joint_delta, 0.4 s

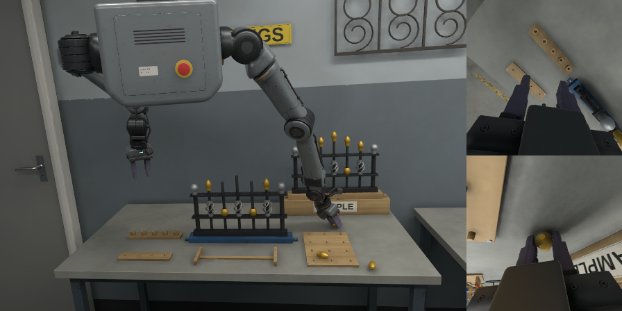R joints 10 39 -54 30 -4 -22 -57, 293 -657 780, 19 -51 -84, 94 35 0, 27. L joints 93 22 -135 122 -55 -29 -155, 344 162 1074, 19 7 -98, 37 -93 0, 44. Torso joints 697. Base. Camera -1088 -66 1468, 97 -11 -24, -12 -99 -6

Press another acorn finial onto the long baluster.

R491515504529497487505473 L500499500500500500501500 B500500500
